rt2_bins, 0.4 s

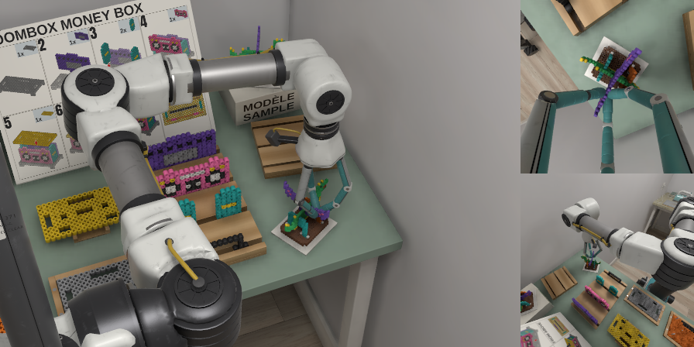R 358 -525 859, -6 -1 -100, 48 -88 -2, 1, tips 0 -9 199, 4 4 199, -5 4 199. Base. Camera -527 -46 2101, 61 -25 -75, -37 -93 1

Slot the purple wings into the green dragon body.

0 129 128 124 125 137 130 254 128 128 128 128 128 128 128 128 128 128 128 128
